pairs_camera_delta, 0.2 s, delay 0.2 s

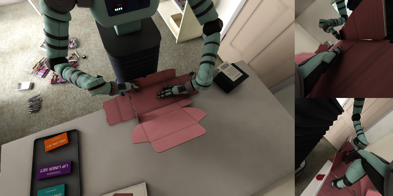R -94 -31 713, 16 35 92, 93 -36 -3, 61, tips 13 2 104, 18 75 105, 3 77 105. L 132 -16 784, -34 38 86, 90 -13 42, 26, tips 46 -87 62, 22 -121 81, 4 -130 84. Base. Camera 1473, 0 -40 -91

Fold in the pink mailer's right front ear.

R: position x=+1 y=-3 z=+4 rotation rx=+0.1 ry=+0.0 rz=-0.1 grip=+1 thumb thumb_x=+0 thumb_y=+0 thumb_z=+0 index index_x=+0 index_y=+2 index_z=+0 middle middle_x=+0 middle_y=+0 middle_z=+0 | L: position x=+2 y=+2 z=+12 rotation rx=+1.8 ry=+3.6 rz=-1.0 grip=-15 thumb thumb_x=+1 thumb_y=+1 thumb_z=+0 index index_x=-1 index_y=+3 index_z=+3 middle middle_x=+0 middle_y=+32 middle_z=+23 | base forward=+0 left=+0 turn_left=+0.0
